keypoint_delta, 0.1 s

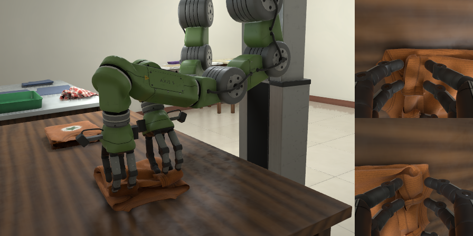R -42 324 790, 19 92 -33, 46 -39 -80, 31, tips 18 -23 147, 18 23 146, -18 23 147, -18 -23 147. L -155 324 724, -7 99 13, -44 -15 88, 30, tips 18 23 147, 18 -23 146, -18 -23 147, -18 23 147. Base. Camera 1156, -1 24 97, 100 5 0

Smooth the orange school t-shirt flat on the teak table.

R505496492502498496498501503t500500500i500501500m500500500r500500500 L504496491505501493501498501i500500500m500500500r500500500 B500500500
